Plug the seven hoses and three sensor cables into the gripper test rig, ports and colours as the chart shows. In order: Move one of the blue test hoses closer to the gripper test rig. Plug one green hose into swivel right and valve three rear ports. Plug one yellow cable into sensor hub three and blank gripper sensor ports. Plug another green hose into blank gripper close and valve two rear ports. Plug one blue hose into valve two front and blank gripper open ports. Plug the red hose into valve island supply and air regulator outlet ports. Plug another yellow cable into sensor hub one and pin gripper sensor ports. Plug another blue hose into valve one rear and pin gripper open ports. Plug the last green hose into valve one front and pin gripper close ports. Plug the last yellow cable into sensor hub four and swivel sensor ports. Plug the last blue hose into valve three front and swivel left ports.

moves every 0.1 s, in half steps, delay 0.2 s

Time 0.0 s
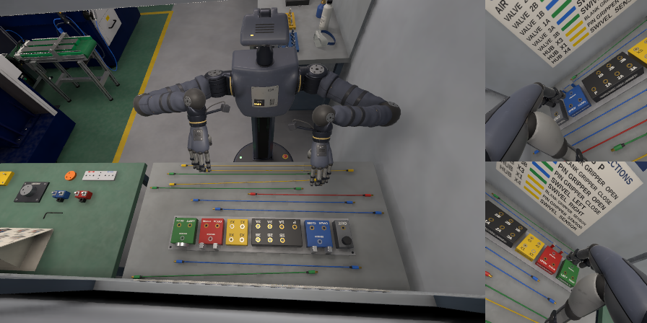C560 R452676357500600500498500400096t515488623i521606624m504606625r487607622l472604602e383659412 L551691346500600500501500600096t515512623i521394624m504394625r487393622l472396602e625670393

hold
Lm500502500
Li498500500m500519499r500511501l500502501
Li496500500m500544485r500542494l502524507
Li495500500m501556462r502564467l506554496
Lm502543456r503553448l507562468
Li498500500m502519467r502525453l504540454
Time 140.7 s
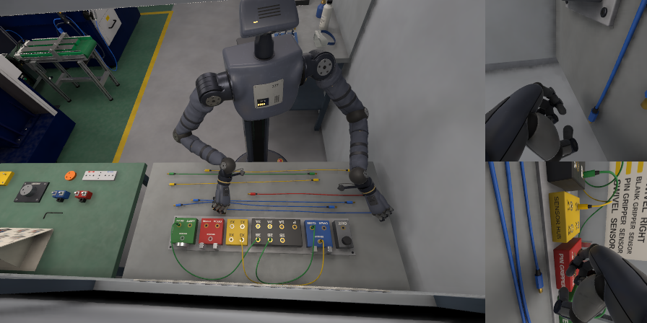C560 R447749328436573475537500407010t518529607i518565608m507543574r490541566l479539559e405714413 L638749321577564496505500600010t518470606i517435608m506457574r490459566l479461559e619706424

R500544500500516500500 L502542499
R501530502 L500530500
R501520502500502500500 L498520501
R498510501
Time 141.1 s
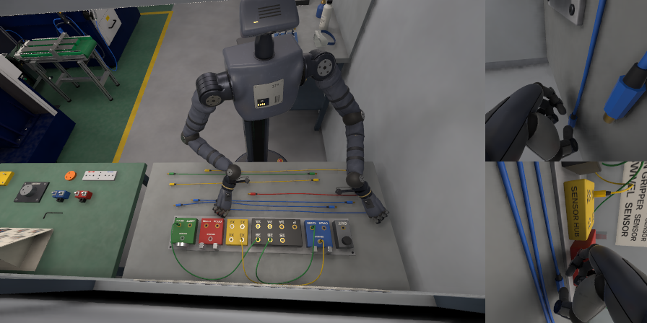C560 R446759329433573485522500402010t518529607i518565608m507543574r490541566l479539559e413719414 L638759321576564497504500600010t518470606i517435608m506457574r490459566l479461559e616709424

hold
hold
Rt499504500i500496500 Lt500496500i501505500
Rt500505500i501495500 L500500500
Lt500496500i501506500
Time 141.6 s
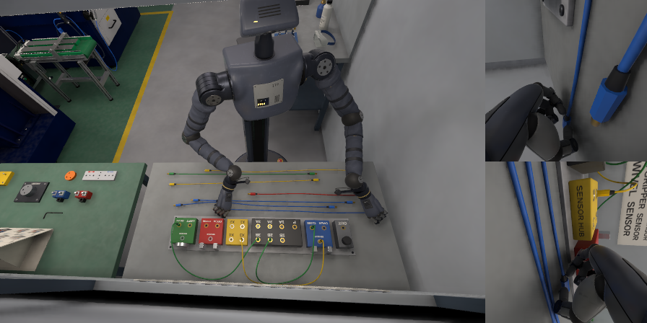C560 R446761329433573485522500402010t518529607i518564608m507543574r490541566l479539559e414720414 L638761321576564497504500600010t518470606i517435608m506457574r490459566l479461559e615710424

Ri501495500 Li500506500
R500500500t500499500i500498500 Li500506500
Rt501504497i501494497m500500499r500500499l500500499 Lt500503500i500501499
Rt501512493i502489493m500500497r500500497l500500497 Lt501495496i502507495m500500499r500500498l500500499
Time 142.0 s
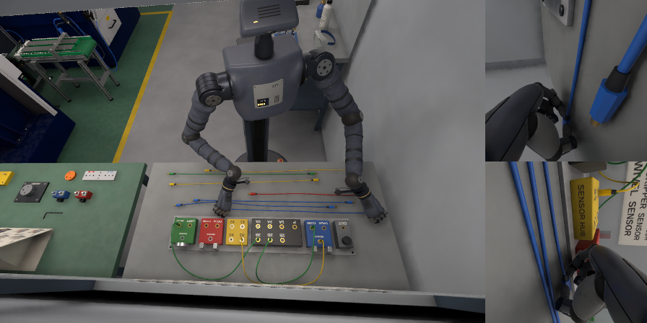C560 R446761329433573485522500402003t517533607i518560608m507543574r490541566l479539559e414720414 L638761321577564497504500600003t518467607i519440608m506457574r490459566l479461559e615710424

Rt501511494i502490494l501500497 Lt502486492i503512491m500500497r500500497l500500497
Rt501509496i501492497m500500497r500500497 Lt502481489i503516489
R500500500m500500497r500500497l501501498 L500502500m500500497r500500497
R500502500m500500497l500500498 Lt502480489i504518489m500500497r500500497l501499498
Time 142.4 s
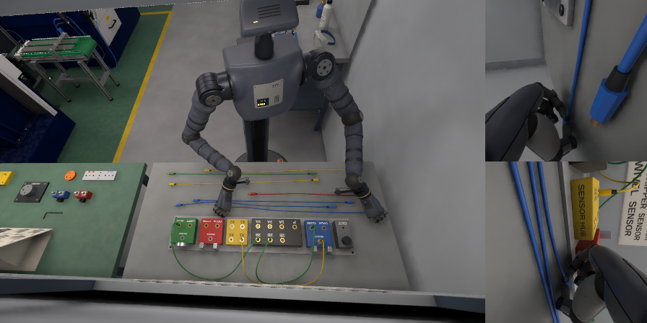C560 R446761329433573486521500402002t518534606i519557607m507543571r490540563l479539557e414720414 L638761321577564497504500600002t518467606i519443607m506457573r490459565l479461558e615710424

Rm500500497r500500497l500500498 Lt502481489m500500497l501499498
Rt501510495i502491496m500500497r500500497l500500498 Li504519488m500500497r500500497l501499498
Rt501512494i502489494m500500497l500501498 Li504519487m500500497l500500498
Rt502514492i503488493m500500497r500501497l500501498 Lm500500497r500500497l500500498
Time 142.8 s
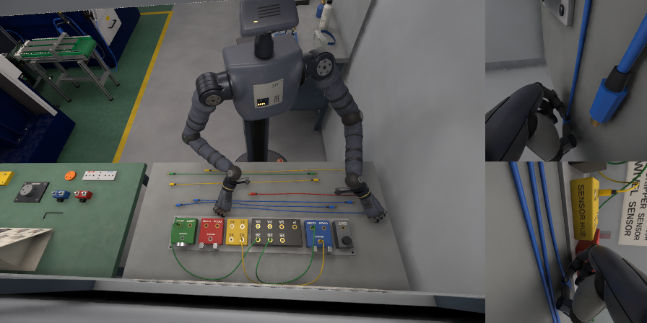C560 R446761329433573485521500402002t517534606i518557607m507543568r490540560l479539555e414720414 L638761321577564497504500600001t518466606i519443608m506456569r490459561l479460555e615710424

R500500500t502517490i503485491l500501498 L500500500
R502480499t502515491i503487492m500501498 L498482501m500500497r499499498l500499498
R504458499499500498500t502514492r499501499l500501499 L497458499
R507444496495506491500t502509495i502492496m500501498l500501499 L492442496496496508500
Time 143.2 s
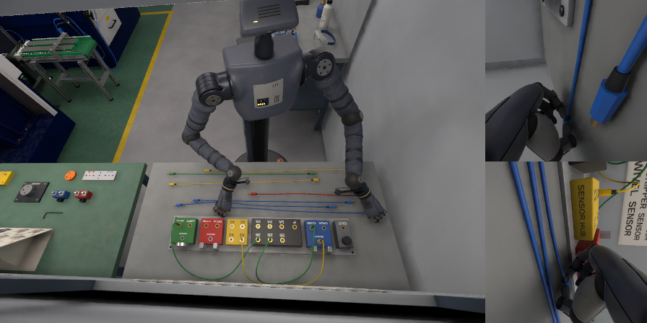C560 R446761329433573485521500402001t517534606i518557608m507543564r490541557l478541552e414720414 L638761321576564497504500600001t518466606i519443608m506456566r491459558l479460553e615710424

R510442493493512483500m500501499r500501499 L488440495490490516500m500499499r500499499l500499499e516486497
R513442489491514478500r500502499 L484442490488488523500
R515446489488516475500 L484446488487486525500
R515448487487520473500e522510491 L482448489488484527500
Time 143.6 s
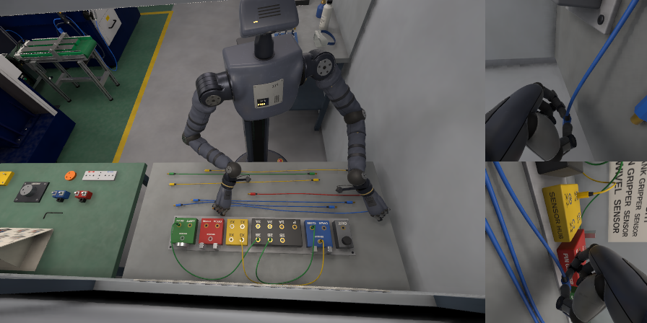C560 R448750328438577486517496402002t518534606i519557608m507545562r490542556l478542551e415720413 L636750320573569497500504600001t518466606i519443608m506456563r490458557l478459552e618707424

R515448487487520473500 L480450490488484527500
R515450487487518473500 L482448489485486526500
R515452489487518473500 L482450491485486526500
R517450488487520473500 L482450491488484527500
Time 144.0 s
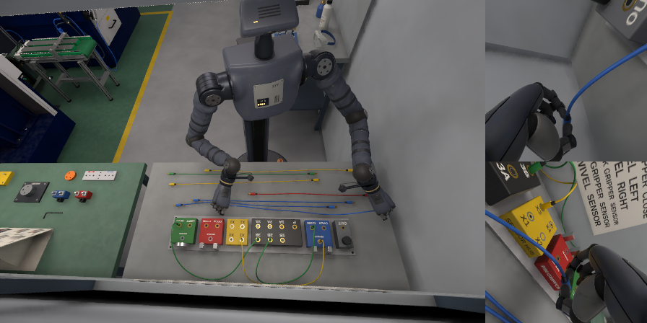C560 R452739325453587486501484401002t518534606i520557608m507545562r490543555l478542551e420723411 L632739318558582497488513598002t518466606i519443608m506455563r490458556l478458551e618706422

R515450489487520473500 L484450490488484527500
R515452487487518473500 L484450490486484528500
R515452487487518473500 L482452489485484526500
R513450489487518473500e537508478 L482452489485486526500
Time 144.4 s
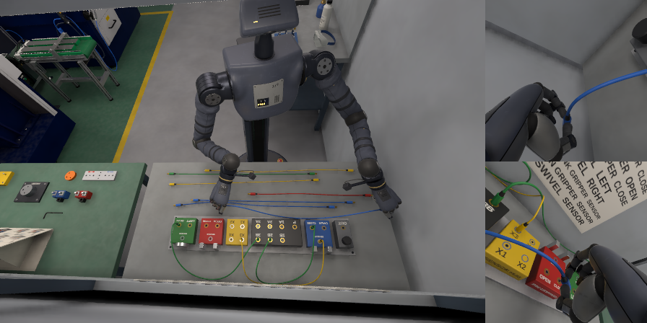C560 R456730323468593483485477404002t518534606i520557608m507545562r490543555l478542551e428726409 L628730316543590494475519595002t518466606i519443608m506455563r490458556l478458551e616707419

R515452489487518473500e538506475 L482452491488486527500
R517456486487518473500e540506475 L482456489488484527500
R517462482487518473500e530500469 L478460484485484526500
R520468477487520473500e516496465 L475466481485484526500
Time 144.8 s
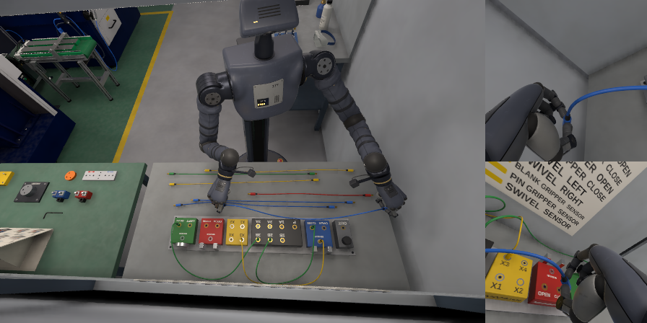C560 R460719320486596477466473410002t518534606i520557608m507545562r490543555l478542551e437728404 L623719313524596487460522589002t518466606i519443608m506455563r490458556l478458551e614707415

R521472474487520473500e511492463 L474472477488486527500
R522476470487518473500e510492465 L473478473488486527500
R525480467487518473500e509492468 L472480471485484526500
R527482466487518473500e509492470 L469482470485484526500
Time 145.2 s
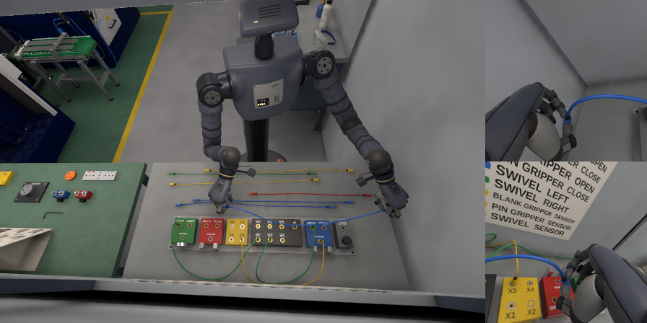C560 R465710314504594467446474420002t518534606i520557608m507545562r490543555l478542551e442727397 L616710308504597477444521580002t518466606i519443608m506455563r490458556l478458551e609708409

R525484467487518473500e510492472 L469482470485484526500
R525484467486518471500e510492472 L469484470485486526500
R525482467486518471500e510492474 L467484470486486528500
R525482467487518473500e512490473 L469482470486484528500
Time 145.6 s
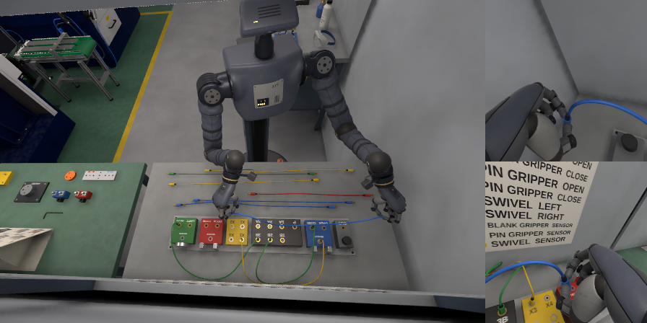C560 R472706306518588456430480431002t518534606i520557608m507545562r490543555l478542551e444725390 L609706301488593466430516570002t518466606i519443608m506455563r490458556l478458551e601709403

R528486468487518473500e513492475 L468484472485484526500
R535494472487518473500e515494481 L461494477485484526500e476506491
R544506480486518475500e513496488 L453508484486484523500e489508504
R556534497488516481500e497498499 L444534503488486516500e496520527
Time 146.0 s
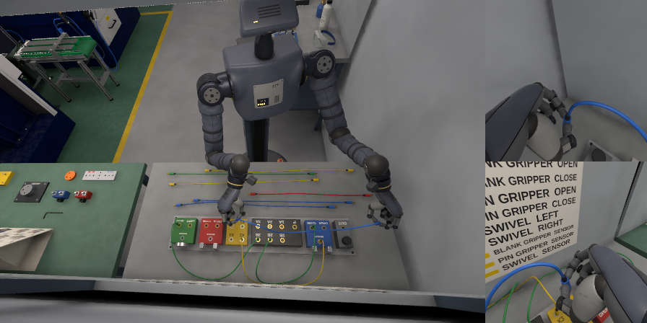C560 R478702298529578444418490444002t518534606i520557608m507545562r490543555l478542551e447723384 L602702294474585454420508560002t518466606i519443608m506455563r490458556l478458551e593710398

R564560517492514488500e497504511 L434560523491490511500e487536546
R562572529496510495500e512512530 L437576533495492504500e494536554
R556576530497506499500e523516539 L444580535496494501500e490532556
R547574529498504501500e519516540 L458578532498496501500e480532550
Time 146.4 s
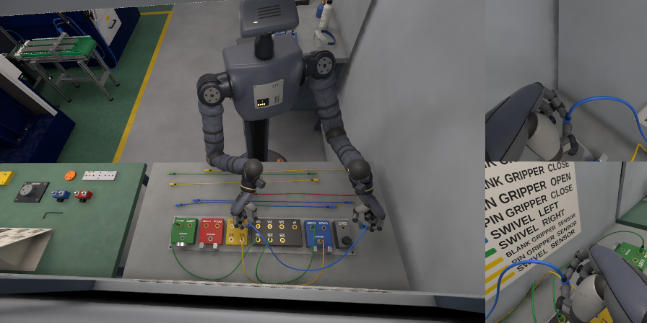C560 R490709297532568434411499455002t518534606i520557608m507545562r490543555l478542551e448723384 L589709294468577444414501551002t518466606i519443608m506455563r490458556l478458551e591715403

R538568526498504501500e515512535 L464578526500496500500e479528545
R532566521498504501500e514510529 L467576523497496499500e492518540
R527564519e512508525 L473572521497496499500e501512535
R517540514500502500500e507504515 L485544513e502506520
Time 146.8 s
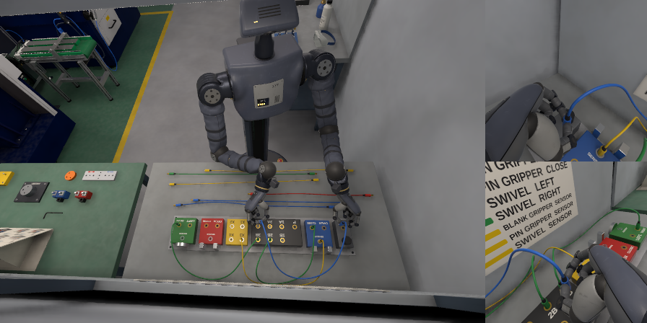C560 R501725303529567432409498459002t518534606i520557608m507545562r490543555l478542551e452727392 L579726300471576441412502547002t518466606i519443608m506455563r490458556l478458551e587721414

Re503500503 L495514504
Rt502508496
L500500500
hold
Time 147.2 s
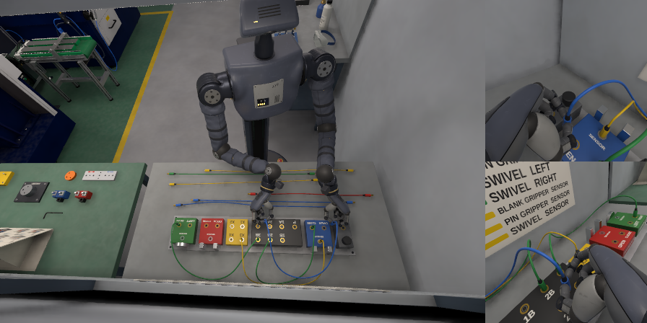C560 R504734306527566430408497461002t518534606i520557608m507545562r490543555l478542551e454728395 L575736303472575440411503545002t518466606i519443608m506455563r490458556l478458551e587723419

hold
L503498501
hold
hold
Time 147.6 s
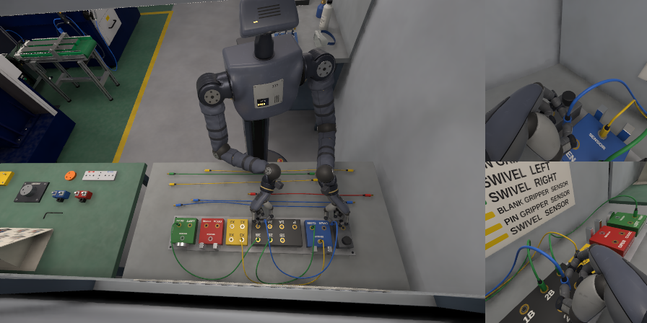C560 R504734305528567431408497461002t518534606i520557608m507545562r490543555l478542551e454728395 L575736303472575440411503545002t518466606i519443608m506455563r490458556l478458551e587723419

hold
hold
R502502499 L497502499
R518518492501500502500e501494477 L482516495
R531532484e507492468 L465530490e487502492
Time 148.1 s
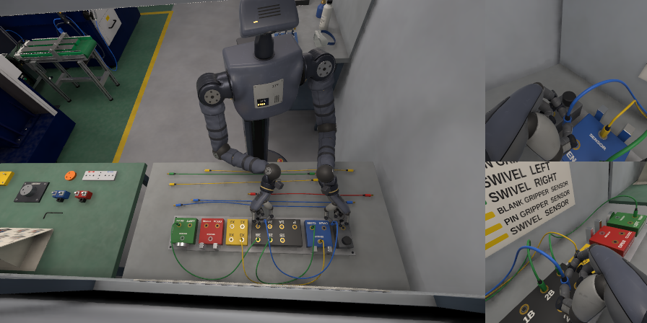C560 R504734305528567431408497461002t518534606i520557608m507545562r490543555l478542551e454728395 L576736303472575440411503545002t518466606i519443608m506455563r490458556l478458551e588723419

R523532486e509494482 L470534491e497498490
R513526494t502509496 L486526496e505496496
R504516501 L496516501e506498500
R501510504 L499510503
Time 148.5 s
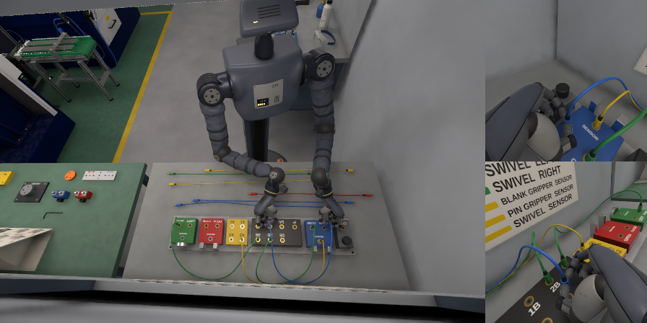C560 R509739303527567431408497461002t518534606i520557608m507545562r490543555l478542551e455726391 L570742302472575440411503545002t518466606i519443608m506455563r490458556l478458551e586723418

R499508503 L500506500
R500508500 L499508498
R501508502 L499510498
R501510502 L500512500
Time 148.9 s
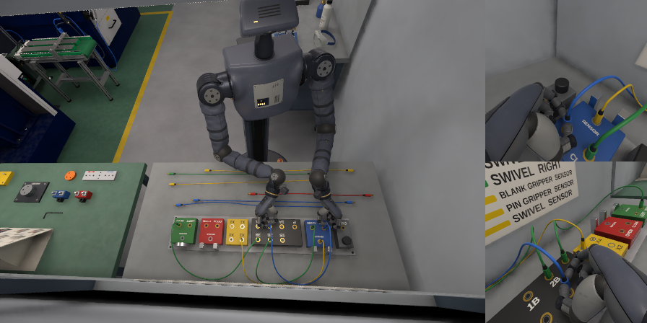C560 R509742303527567431408497461002t518534607i520557608m507545562r490543555l478542551e455727391 L570744302472575440411503545002t518466606i519443608m506455563r490458556l478458551e586723418

Rt502511494i501490494
Rt501513493i501489493
Rt501515492i501487492
Rt501516491i502485491
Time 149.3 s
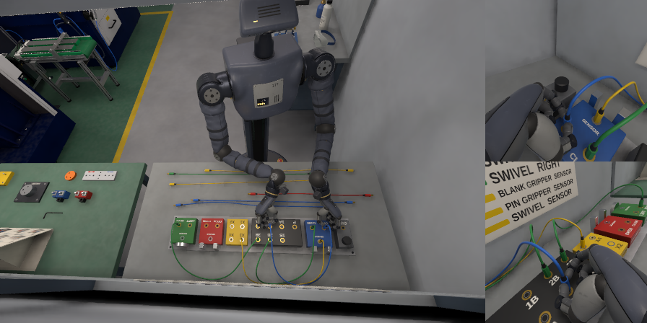C560 R509743303527567431408497461002t520534606i520557608m507545562r490543555l478542551e455727392 L570745302472575440411503545002t519466606i519443608m506455563r490458556l478458551e586723418

Rt501518489i503484489
Rt501519489i501483488 Lt500481488r500499499
hold
hold
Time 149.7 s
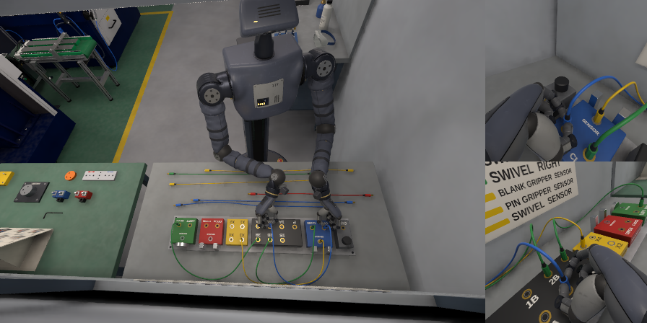C560 R509743303527567431408497461002t520534606i521557608m507545562r490543555l478542551e456727392 L570745302472575440411503545002t519466606i519443608m506455563r490458556l478458551e586723418

hold
R501516497 L500518500
R501526496t502524484i504479484 L499526498t501476484i505522483
R499524496 L501526496502500499500t501475483i505523482
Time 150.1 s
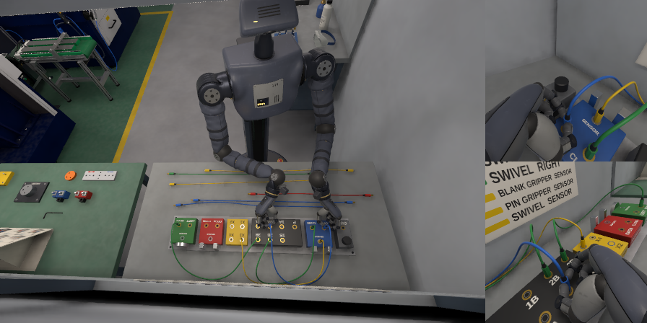C560 R509743303527567431408497461002t520534607i519557607m507545562r490543555l478542551e456727392 L570745302472575440411503545002t519466606i519443608m506455563r490457556l478458551e586723418

R499524496t502526483i505477483 L503524497i505524481
R499524496 L501526497
R499522498 L502528499
R499524498 L503528501
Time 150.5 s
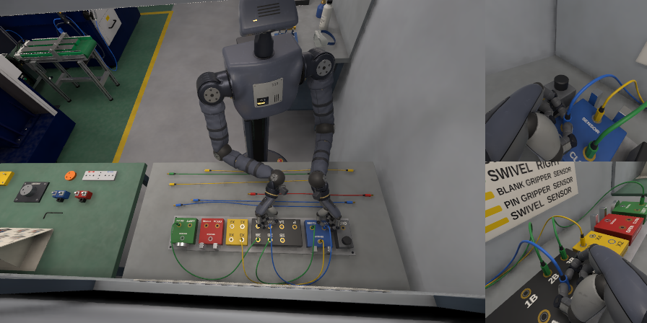C560 R509745303527566430408497461002t521534606i519557607m507545562r490543555l478542551e456727392 L570747301472574439411504545002t519466606i519443608m506455563r490457556l478458551e586723418

R501524497 L502530499t502476483
R501524497 L499524498
R501526496 L501524497
hold
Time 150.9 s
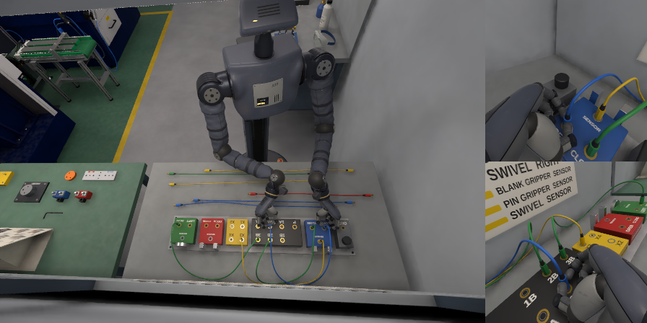C560 R509745303527566430408497461002t523534606i519557607m507545562r490543555l478542551e455727393 L570748302472574439411504545001t519466606i519443608m506455563r490457556l478458551e585723418

hold
hold
R501522497 L501514497
L500506500
R500522500503500503500 L500504500
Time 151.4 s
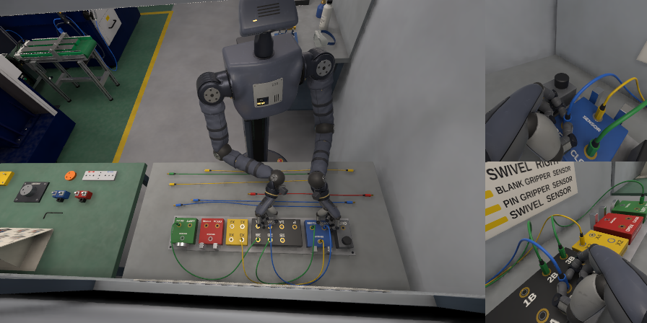C560 R509745304527566430408497461002t524535606i519557607m507545562r490543555l478542551e455727393 L570748302472574439411504545001t519466606i519443608m506455563r490457556l478458551e585724418

R501522502501500504500
R501522502500500506500
R501524504501500508500
R499526503503500503500
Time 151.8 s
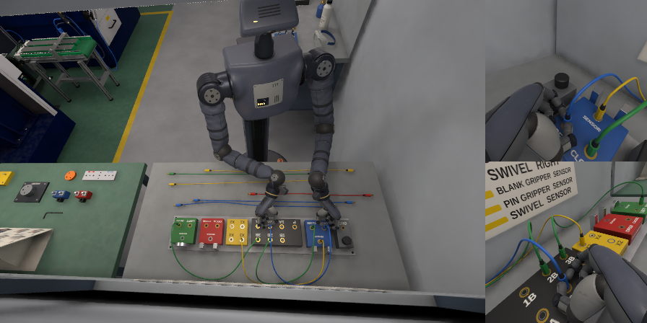C560 R509745304527566430408496461001t524535606i518557607m507545562r490543555l478542551e455727393 L570748302472575440411503545001t519466607i519443608m506455563r490457556l478458551e585724418

R498522501505500494500
R497524499507500489500
R497524497506500487500
R497526499503500495500
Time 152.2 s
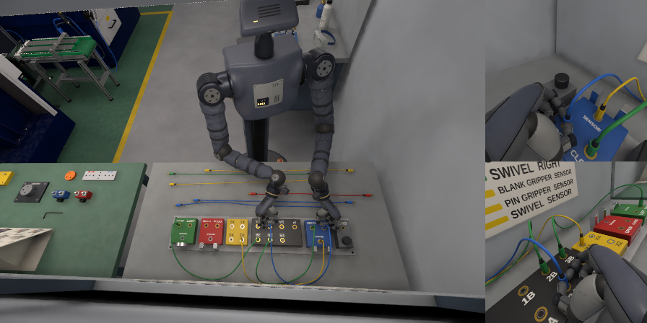C560 R509746304526566430408494461001t524535607i518557608m507545562r489543555l478542551e456727393 L570748302472575440411503545001t519466607i519443609m506455563r490457556l478458551e585724418

R500528500499500503500
hold
hold
hold
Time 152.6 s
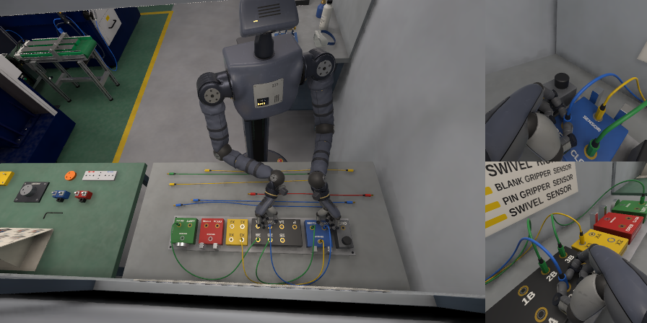C560 R509746304527567431408496460001t524535607i518557608m507545562r489543555l478542550e455727393 L570748302472575440411503545001t519465607i519443609m506455563r490457556l478458551e585724418

R500514500 L502502499
R499502503e495500497 L502498499
R499496503 L502494499
R500494500t498525481i506476481 L500492500
Rt498523483i506477482 L500492500
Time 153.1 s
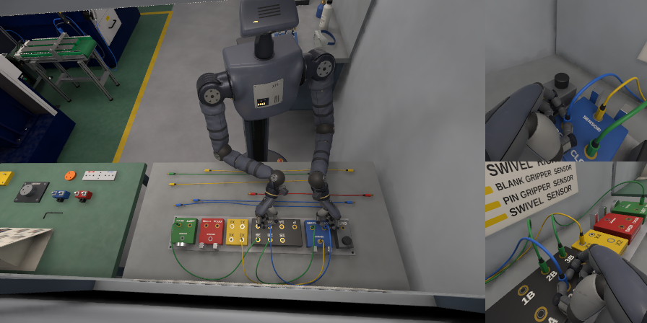C560 R509746304527568431408496460001t524535607i518557608m507545562r490543555l478542550e455727393 L570748302472575440411503545001t519466607i519443609m506455563r490457556l478458551e585724419

Rt497520487i504481486
Rt498522485i505479484 L500492500
Rt499524482i506477482
R499496503t500525481i506476481
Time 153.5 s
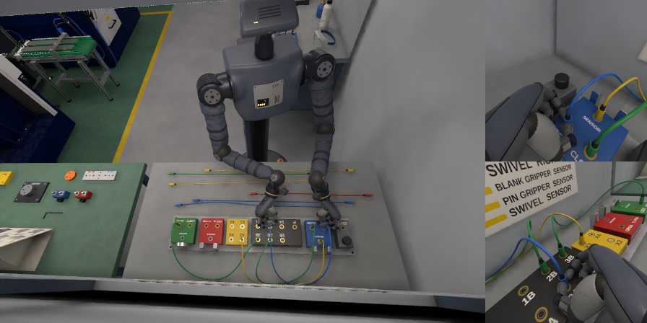C560 R509746304527567431408497461001t523535607i518557609m507545562r490543555l478542550e455727393 L570748302472576441411503545001t519466607i519443609m506455563r490457556l478458551e585724418

hold
Ri506476480
hold
hold
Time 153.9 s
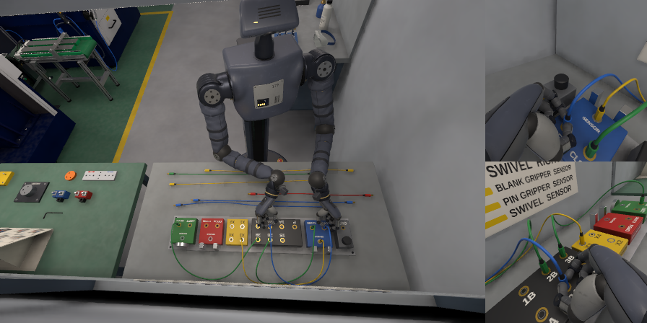C560 R509746304527567431408497461001t522535607i518557609m507545562r490543555l478542550e455727393 L570747301472575440411503545001t518466607i519443609m506455563r490457556l478458551e585724418

hold
R498504501 L501506502
R498510501501500502500t500520487i505481486 L501514502t502481487i504519486
Rt499507496i501493496 L501512502502500499500t500493496i501507496
R500506500t500499500i500501500 L501508502t500501500i500499500
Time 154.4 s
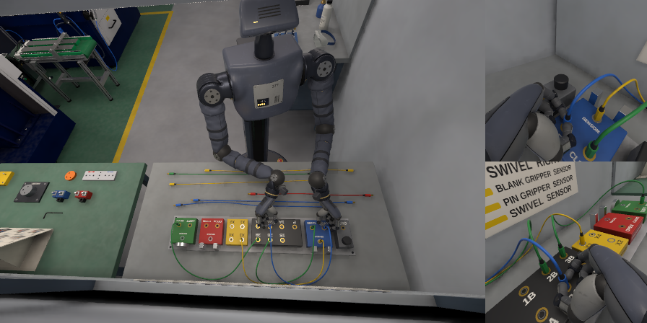C560 R509746304527567431408497461001t522535607i518557609m507545562r490543555l478542550e455727393 L570747301472575440411503545001t518465607i519444609m506455563r490457556l478458551e585724418

R499504498t500498500i500502500 L500506500t500502500i500498500
R498502501502500499500t500496500i500504500 L501504502t500504500i500497500
R497496503t500495501i499504500 L501498504t500505501i500496500
R496492508t497493501i499506499m500499505r500498505l500498504 L504492507t499507500i499492499m500501505r500502504l500502504e511498503
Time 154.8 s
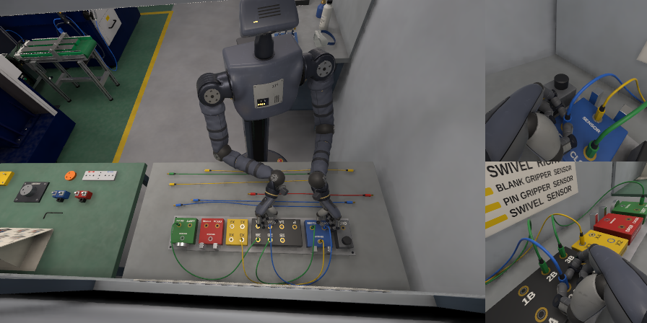C560 R509746304527567431408496461004t523533607i518559609m507545562r490543555l478542550e455727393 L570747301472575440411503545003t519467607i519442609m506455563r490457556l478458551e585724418

R495484516t496497499m500499506r500498504l500499503 L507482515t499502500i499495499m500502507r500501504l500501503e517498507
R491476526t496500499m500501507r500498507l501498506 L509472522m500501509r500502507l501502506
R488468535m500500506l501500502 L512464530m500500506
R484460541m500500505l501498503 L515454535m500499504r500500504l500500503
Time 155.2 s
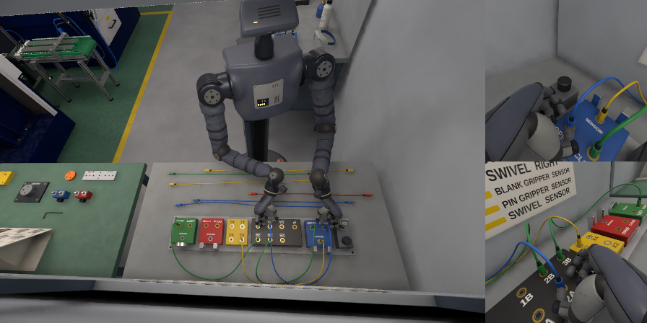C560 R508743306527567431408497461012t520528607i517565608m507544567r490541559l478540554e454727394 L571745304473576441411503545011t518473607i518435608m506457568r490459559l478460554e587723419

R482454548t499501500i500499500m499499504r500500502l501499503e480502517 L517448541t500499500r500500502l500500502
R482450548501500502500r500500502e483500512 L520444544501500497500r500500502l500500502
R486448536508494512500r500500502e494498495 L520440536507506489500m500500501
R494448521516488522500m500500501l500500501e507494475 L519440526513514481500r500500502
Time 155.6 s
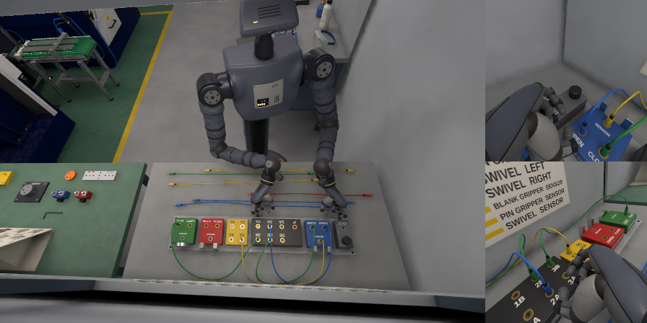C560 R504734316527568431408497460010t518529607i517565608m506544573r490541564l479539558e450728398 L575734312473576441411503545010t518471607i518435608m506456573r490459564l478460558e592723424

R499450511519486526500r500499501 L519444521515516476500
R499452511519486527500 L519448521517516474500
R499454515519486527500 L521456521517518474500e546468479
R497460518519484527500e536496487 L526466521515518474500
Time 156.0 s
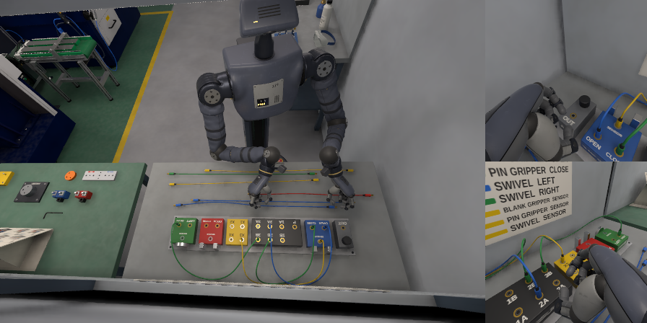C560 R503723321521579442413487452009t518530607i517565608m506543574r490540566l479538559e451727394 L579721319480584450417512554010t518471607i518435608m506457574r490459566l479461559e600719423

R495470518519484527500e548506520 L531482519515516474500
R493480523519486527500e551508534 L535494518517516476500
R490494526519486527500e539508536 L539504517515516476500
R488506527519486527500e526508536 L541510516515516474500
